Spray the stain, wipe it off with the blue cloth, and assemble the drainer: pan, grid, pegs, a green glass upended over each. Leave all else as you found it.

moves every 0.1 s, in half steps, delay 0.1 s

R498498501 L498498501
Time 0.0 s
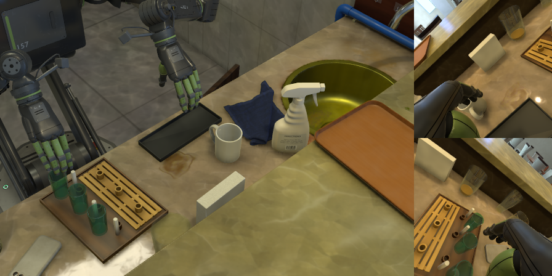C545 R414747486500600500558500418096t515488623i521606624m504606625r487607622l472604602e331727483 L482748538500600499442501581096t515512623i521394624m504394625r487393622l472396602e500732621

B499505504
B497517514
B495532527
B492543536
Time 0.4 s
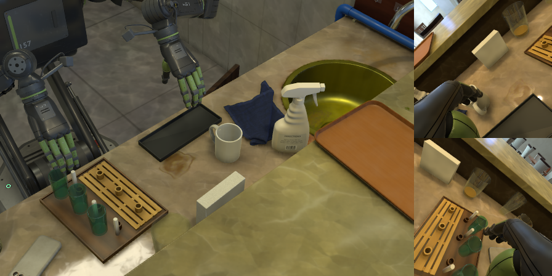C545 R422747492501600501561500421096t515488623i521606624m504606625r487607622l472604602e342727487 L488748547501600500439501579096t515512623i521394624m504394625r487393622l472396602e504732632

B491549540
B491546538
B493537531
B496522519
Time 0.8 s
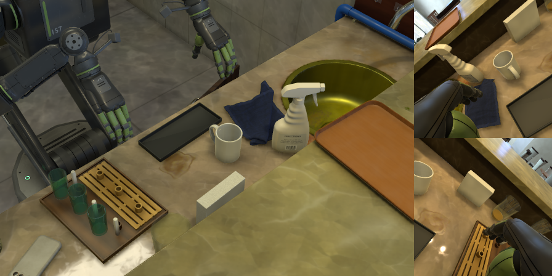C545 R450747515500600500570500428096t515488623i521606624m504606625r487607622l472604602e368727499 L509748577500600499430501572096t515512623i521394624m504394625r487393622l472396602e514732661

hold
hold
hold
hold
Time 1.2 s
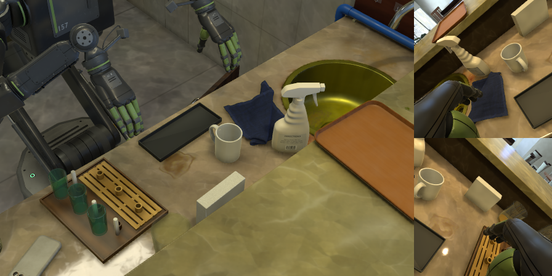C545 R450747515500600501570500429096t515488623i521606624m504606625r487607622l472604602e370728500 L509748578501600500430501571096t515512623i521394624m504394625r487393622l472396602e514732663

hold
hold
hold
hold
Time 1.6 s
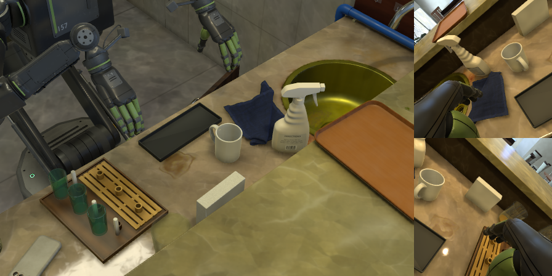C545 R451747516500600500570500429096t515488623i521606624m504606625r487607622l472604602e370727500 L510748579500600499429501571096t515512623i521394624m504394625r487393622l472396602e514732664

hold
hold
Li501500500r500516501l500505502
Li502500500m501500500r500543492l502529507
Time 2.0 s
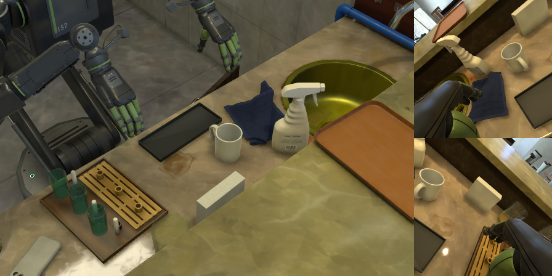C545 R451747516500600500570500429096t515488623i521606624m504606625r487607622l472604602e370727500 L510748579500600499429501571096t515512623i521394624m504394625r488396622l472397603e514732663

Li502500500m502500500r502562465l506558491
Lr503549448l507559463
Ll505534455
Lr501504479l501507468
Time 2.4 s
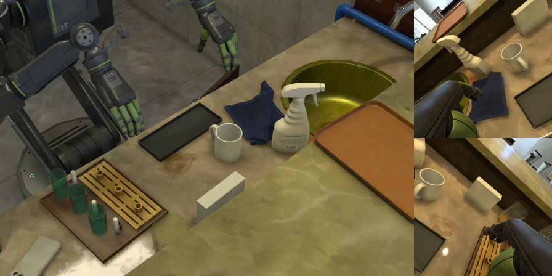C545 R451747516500600500570500429096t515488623i521606624m504606625r487607622l472604602e370727500 L510748579500600499429501571096t515512623i523394624m506394625r490460575l479462574e514732663

Ll500499487
Lr500499495l500500494
Rt500498499i500503498m500501499
Rt500491496i500511495m500507497r500504498l500501499 Lr500500498
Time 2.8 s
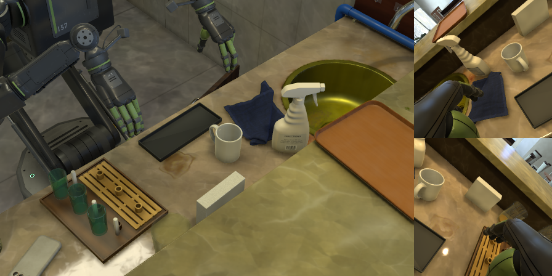C545 R451747516500600500570500429096t515487623i521606624m504606625r487607622l472604602e370727500 L510748579500600499429501571096t515512623i523394624m506394625r490460567l479461560e514732663

Rt500483491i500519488m500515491r500511493l499507495
Rt500480486i500521486m500517489r500515490l499511492
Rt500484488i500515487m500516487r500516489l498519484
Rt499491492i500508492m500511491
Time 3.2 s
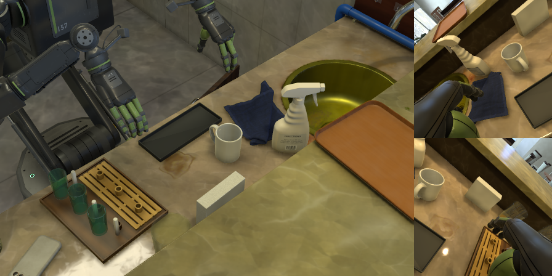C545 R451747516500600500570500429096t515467610i521626611m504624614r487621612l471615595e370727500 L510748579500600499429501571096t515512623i523394624m506394625r490460567l478461559e514732663

Rt498497496m500506494r500509493l499508492
Rt499499498r500506495l499504495
R498498501t501503502i500496504m500496504r500497502l501497503 Lt500497501i501504501m500504500
R504500505t501510509i500488510m500489510r500487510l502489511 L504496499496498501500t500495501i501506501m500505500
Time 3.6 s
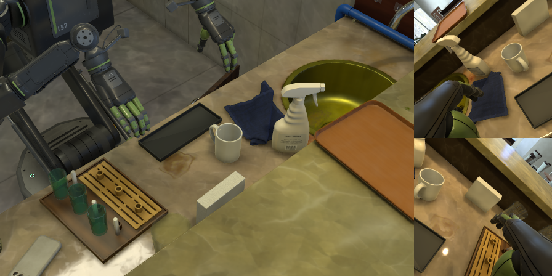C545 R451747516500600500570500429096t514464607i521629608m504629609r487629606l470621588e370727500 L510748579500600499429501571096t515512623i523395625m506395625r490460567l478461559e514732663

R511504512t501512510i500487510m500488510 L513494494491496502500m500505500
R523510520t500511508i500487509m500487509r500489508 L528492486483492505500t500497501i500503500r500500499
R532516528t500507504i500493504m500494504 L539488481476488505500i499500500
R540520534t500505503i500496503m500495503 L548486479471484507500i500499500
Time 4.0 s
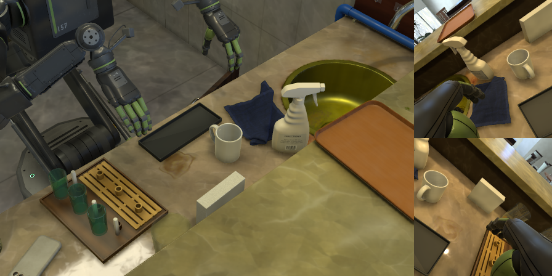C545 R456749520500600500570500429096t515477617i521614619m504615621r487615617l472610599e376728501 L515747576498599487425507566093t515507624i524401625m506399625r490460566l478461559e514733666

R543522537500502500500i500499500m500499500e547492512 L551484476467484508500i500499500
R543522537t500498499i500496502m500497501e545488511 L551484474467484508500
R544520535t500494496i500499500m500499500 L551484474467484508500
R544522535t500502501i500501500m500501500 L548488473467484508500
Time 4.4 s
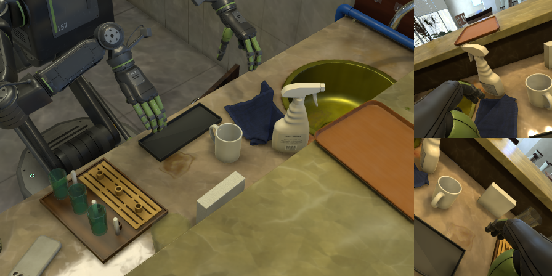C545 R466755528500600500570500428096t515477618i521611621m504612621r487614618l472610599e387727504 L527743569494593463417516554093t515507625i524400625m506399625r490460566l478461559e512736670

R543522537t500504501i500502499m500501500 L550486475467482508500
R543522537t501505502i500501500 L550486475467482508500
R543522537t500502500 L548486473467484508500
R542522535499502498500 L547486472468484506500
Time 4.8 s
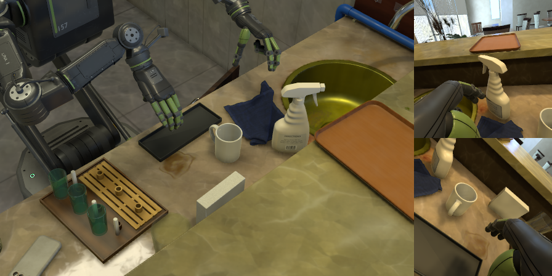C545 R477760536499600500570501428096t515481619i521613620m504613621r487614618l472610599e398729510 L539741563494580441410522538092t515507625i524400625m506399625r490460566l478461559e511740670

R540524534 L550486472468484506500
R536530529e533504522 L550488472467484508500
R525540523e522502516 L548488473467482508500
R515538514e511506509 L547488472467482508500
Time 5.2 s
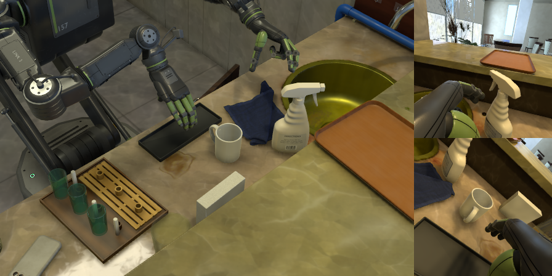C545 R485767543500600500569500428096t515482619i521613621m504613621r487614618l472610599e406730515 L551738556498563423405523521092t515507625i524400625m506399625r490460566l478461559e510746666

R505532506 L547486472467484508500
R498520501 L544488472468484506500
L543488473471484507500e491524463
L533490479477488504500
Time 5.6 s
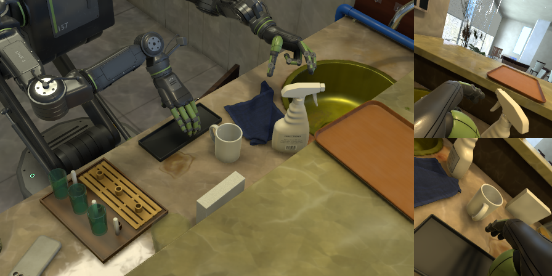C545 R486772543500600500569500428096t515482619i521613621m504613621r487614618l472610599e406732515 L561735549505543410402520505092t515507625i524400625m506399625r490460566l478461559e508752658

L521492487484492503500
L510494494491494502500
hold
hold
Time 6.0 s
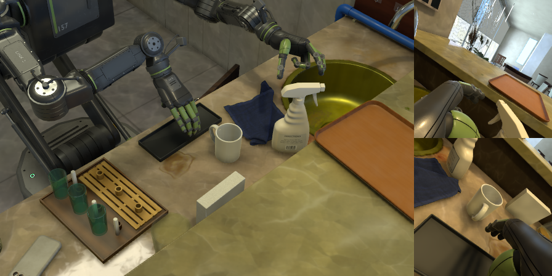C545 R486772543500600500569500428096t515482619i521613621m504613621r487614618l472610599e406732515 L565734547508537407402519499092t515507625i524400625m506399625r490460566l478461559e507754654

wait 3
R496496501 L494494500
hold
R497496500
hold
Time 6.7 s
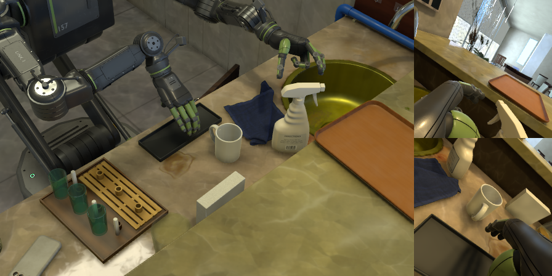C545 R485772543500600500569500428096t515482619i521613621m504613621r487614618l472610599e406732515 L565733547508537407402519499092t515507625i524400625m506399625r490460566l478461559e507754654

hold
R498504501 L498502491
R501512502 L498508483
R503524503 L499514469
R503532503 L504518459
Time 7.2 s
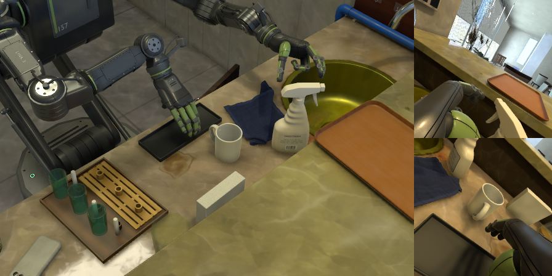C545 R486775544500600500569500428096t515482619i521613621m504613621r487614618l472610599e406733516 L565736543508537407402519499092t515507625i524400625m506399625r490460566l478461559e506755651

R503534503 L503518455499502498500
R501530502 L501516459
R498526501 L499514466
R497524500 L499508472t500495500i500505500m500505500
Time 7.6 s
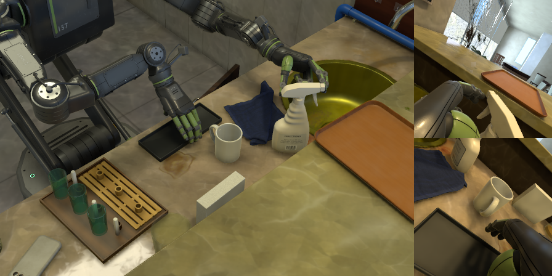C545 R487782544500600500569500428096t515482619i521613621m504613621r487614618l472610599e406736517 L566740534507536407402519500092t515507625i524400625m506399625r490460566l478461559e505756642

R497516500 L500504479t500491500
R497510500 L499502487t500497500i500505500m500505500
Lt500498499i500505500m500505500
L497498500i500501500m500501500
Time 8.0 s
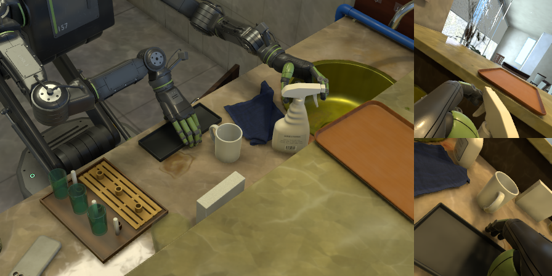C545 R487785544500600500569500428096t515482619i521613621m504613621r487614618l472610599e406738517 L566741531507536407402519500080t515501625i524406625m506405625r490460566l478461559e504756639

Rt500503502i500493503m500495503r500494503l500492505 Lt500494500i500503500m500502500r500499499
Lt500498500m500502500r500499500
Ri500494503m500495503 Lt500493501i500505500m500505500r500500499l501499499
Rt501503502i500497502m500494502r500495501l499495503 Lt500501500i501500500m501501500r500500501l501500500
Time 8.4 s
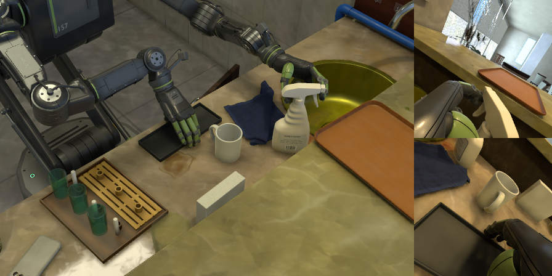C545 R487785544500600500569500428096t515484621i521606623m504609624r487608621l473600605e406738517 L566741531507536407402519500073t516497625i524410625m506409625r490459565l479461559e504756639

Ri500497501m500494501r500496501l499495502 Li500499500
Rt500503502i500497502r500496501l500495502 Ll500500501
Rt500504502i500497501m500496500r500494500l500498501
Rt500504502i500493501m500494501r500495500l500493502
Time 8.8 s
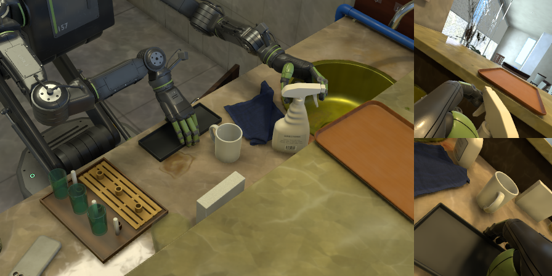C545 R487785544500600499569499428096t515487623i521604625m504604625r488603622l472595607e406738517 L566741531507536407402519500075t515498625i524409625m507408625r490460566l479461560e504756639

Rt500504501i500497500m500494500r500495500l500489502
Rt500499500i500503499m500494500r500495500 L497496500
Rm500495500r500495500l500494500
Rt500501501m500495500r500495500l500494500
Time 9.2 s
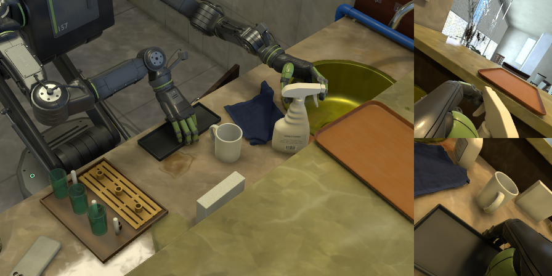C545 R487785544500600499569500428096t515486622i521601626m504598625r488597621l472583609e406738517 L566741531507536407402519500075t515498625i524409625m507408625r490460566l479461560e504756639

Rm500494500r500500501l500494500
Rr500501500l500494500
Rm500499500l500494500
Rt500506502i500499500m500498500l500518498
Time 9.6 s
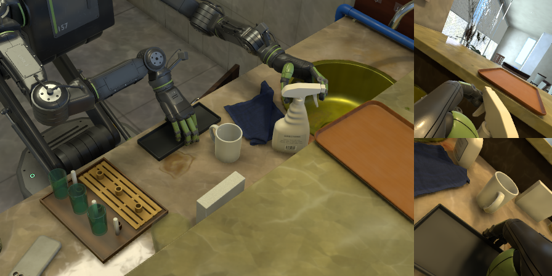C545 R487785544500600499569499428096t515486622i521602625m504597625r487597621l472576609e406738517 L566741531507536407402519500075t515498625i524409625m507408625r490460566l479461560e504756639

Rt500512503i500496501m500496501r500498500
Rt500516504i500494502m500495501
Ri500496501m500494501r500497501
hold
Rt499513503m500493500
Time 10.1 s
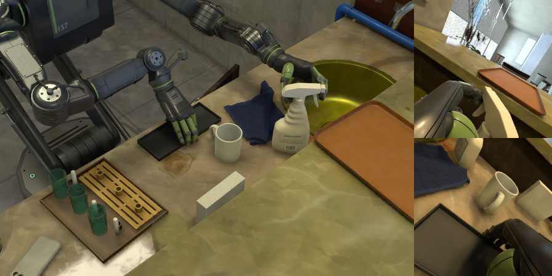C545 R487785544500600499569500428094t516489623i521600626m504597625r487597622l472595607e406738517 L566741531507536407402519500075t515498625i524409625m507408625r490460566l479461560e504756639

Rr500498500
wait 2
R497494500
R497484500
R495472497
R482456486
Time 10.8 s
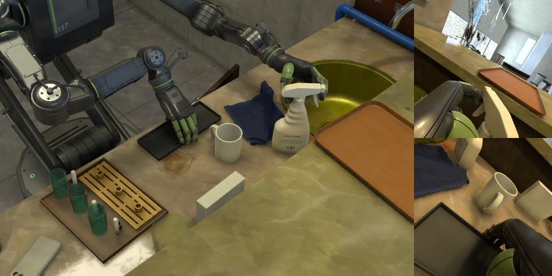C545 R486782544500600500569500428094t516489624i521600626m504597625r487597621l472595607e406736517 L566741531507536407402519500075t515498625i524409625m507408625r490460566l479461560e504756639

R466446477
R448444465e456480465
R438446456t498512503r501497500
R434448455
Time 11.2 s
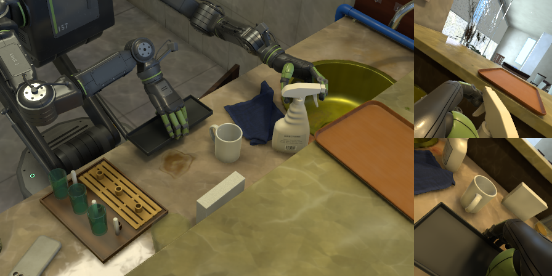C545 R477771537500600500569500428094t516489623i521599626m504597625r487597621l472595607e397731509 L566741531507536407402519500075t515498625i524409625m507408625r490460566l479461560e504756639

R432450456
R432454456
R432452456
R432454456
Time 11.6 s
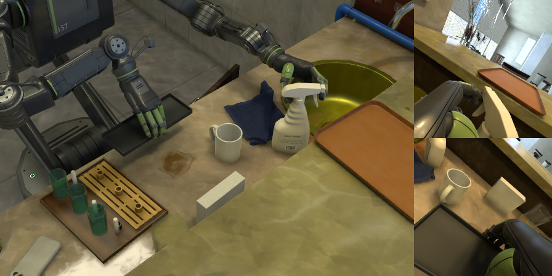C545 R462761527500600500569499428095t515489623i521599626m504597625r488597621l472595607e381726502 L566741531507536407402519500075t515498625i523409625m507408625r490460566l479461560e504756639

R432458456501502502500
R432464453501504502500
R431472449500504500500
R430476447500506500500
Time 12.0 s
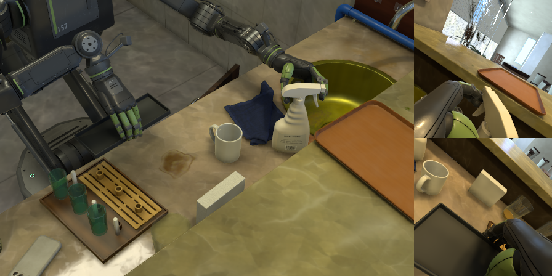C545 R447754516500600500568500426095t515489623i521599626m504597625r488597621l472595607e363722499 L566741531507536407402519500075t515498625i523409625m507408625r490460566l479461560e504756639

R428480446500508500500
R430482447500508500500
R430482447500508500500
R430482447501506502500
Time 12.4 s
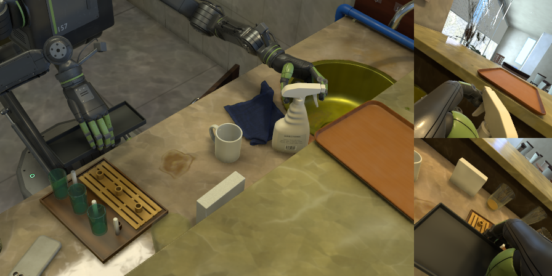C545 R432750504501600500563500422095t515489623i521599626m504597625r488597621l472595607e344720500 L566741531507536407402519500075t515498625i523409625m507408625r490460566l479461560e504756639

R430482447501506502500
R432482450498508501500
R438484453498508501500r499497501 Li501500500
R453488464
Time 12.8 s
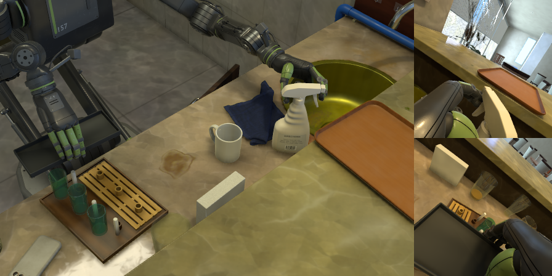C545 R417747493500600500559500419095t515489623i521599626m504597625r488597621l472595607e328719505 L566741531507536407402519500075t515498625i523408625m507408625r490460566l479461560e504756639

R469490477500502500500
R486492491500502500500
hold
hold
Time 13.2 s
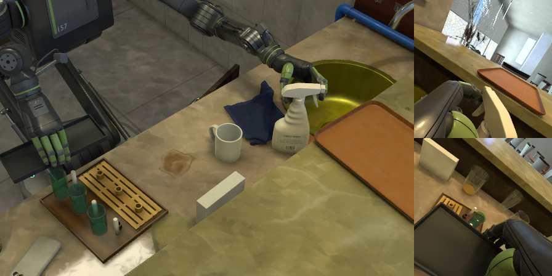C545 R413746489500600501558501419095t515489623i520599626m504597625r487597622l472595607e324718506 L566741531507536407402519500075t515498625i524408625m507408625r490460566l479461560e504756639

hold
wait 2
L501498504
R501498504
L501498504i500501500
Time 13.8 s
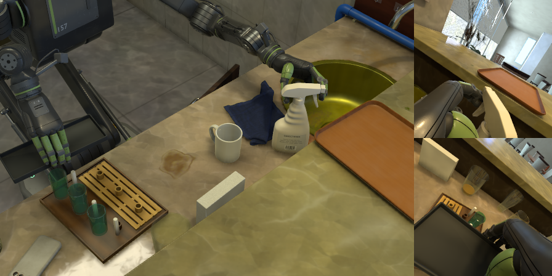C545 R413746489500600501558500418095t515489623i520599626m504597625r487597622l472595607e324718506 L566741531507536407402519500075t515498625i524408625m507408625r490460566l479461560e504756639

hold
Li499500500
hold
Lt500496500i500505500m500505500
hold
Rt498511503r501498500 Lt500496500i500505500m500505500
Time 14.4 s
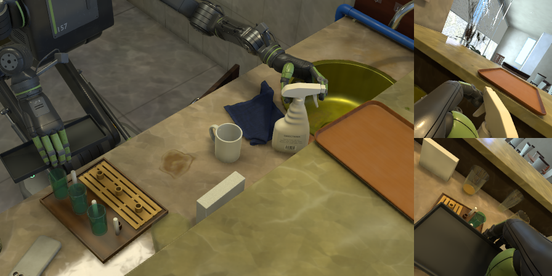C545 R413746490500600501558501418095t515489623i520599626m504597625r487597622l472595607e324718506 L566741531507536407402519500069t515496625i524413625m507412625r490460566l479461560e504756639

Lt500496500i500505500m500505500
Lt499496500i500505500m500505500
Rt499514503i500494501m501491500l500498501 Lt499496500i500501500m499500500
Lt500496500i500499500
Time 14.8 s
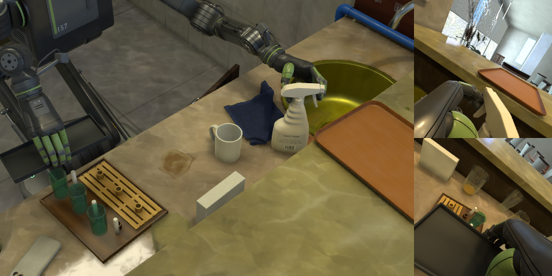C545 R413746490500600501558501419094t515489623i521599626m504597625r488597622l472595607e324718506 L566741531507536407402519500061t515492625i524417625m507415625r490460566l479461560e504756639

Lt500496500m500498500
Lt500498500i500502500m500502500
Lt500495500i500504500m500505500r500500497l500500498
hold
Lt500494500i500504500r500500497l501500497
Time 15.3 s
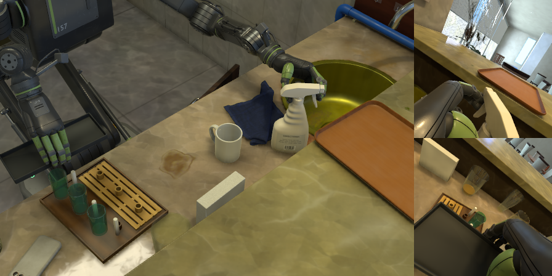C545 R413746490500600501558501418093t515489623i521598626m505596625r488597622l472593608e324718506 L566741531507536407402519500059t515490625i524417625m506416625r490460565l479461559e504756639

Lr500500497
Lr500500497l501500498
Lr500500497l500500498
R500496503 Lr500499498
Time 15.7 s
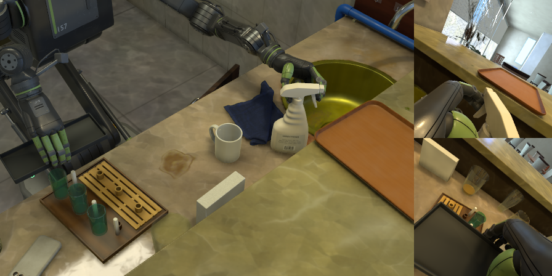C545 R413746490500600501558501418093t515489623i521598626m505596625r488597622l472593608e324718506 L566741531507536407402519500058t515490625i524418625m506416626r490460561l479461556e504756639

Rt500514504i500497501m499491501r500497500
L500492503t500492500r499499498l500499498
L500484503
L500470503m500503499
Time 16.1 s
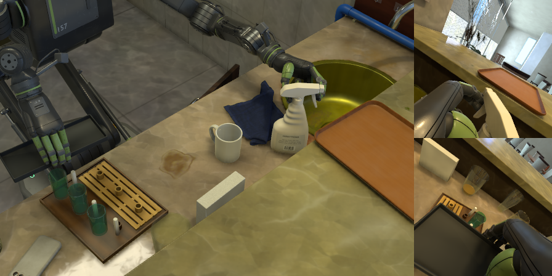C545 R413746490500600501558501418094t516489623i520599626m504596626r487596622l472593608e324718506 L566741531507537407402519500058t514490625i524418625m506416626r490459559l479460554e504756639

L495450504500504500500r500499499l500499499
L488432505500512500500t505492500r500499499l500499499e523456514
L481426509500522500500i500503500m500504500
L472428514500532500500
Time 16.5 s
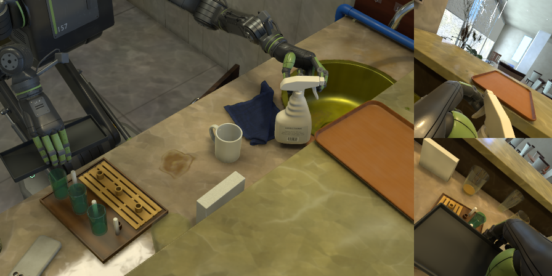C545 R413746490500600501558500419094t516489623i520599626m504596626r487596622l472593608e324718506 L564729532499537407402519508057t513489625i523419625m506417625r490458558l478459552e509748641

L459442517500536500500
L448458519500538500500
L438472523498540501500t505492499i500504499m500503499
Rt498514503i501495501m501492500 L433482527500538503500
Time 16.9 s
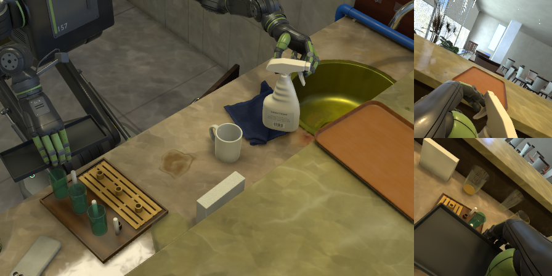C545 R413746490500600501558501418094t516489623i520599626m504596626r487596622l472593608e324718506 L552720535474537411408519535055t513489625i523419625m506418625r490458558l478459552e512741649

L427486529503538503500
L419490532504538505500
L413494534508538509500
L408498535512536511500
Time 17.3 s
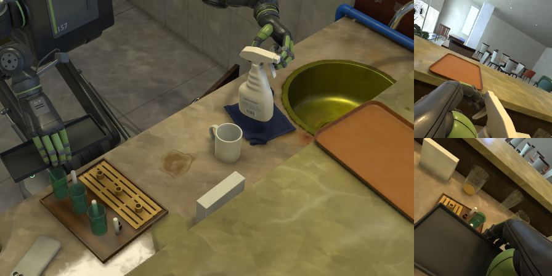C545 R413746490500600501558501418094t515489623i521598626m504596626r488596622l472593608e324718506 L535719542449539423421515560055t514489624i523420625m506419625r490458558l478459552e512741656

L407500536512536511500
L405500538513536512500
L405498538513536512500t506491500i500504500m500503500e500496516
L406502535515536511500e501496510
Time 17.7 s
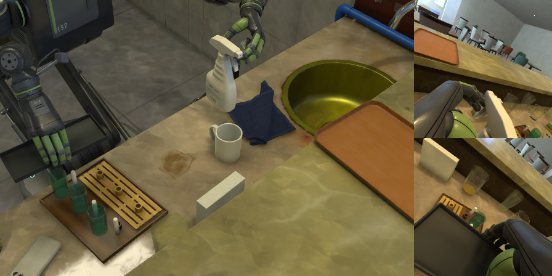C545 R413746490500600501558501418094t515489623i521598626m504596626r488596622l472593608e324718506 L513720550429541443439503579055t513489624i524420625m506418625r490458557l478459552e512741660

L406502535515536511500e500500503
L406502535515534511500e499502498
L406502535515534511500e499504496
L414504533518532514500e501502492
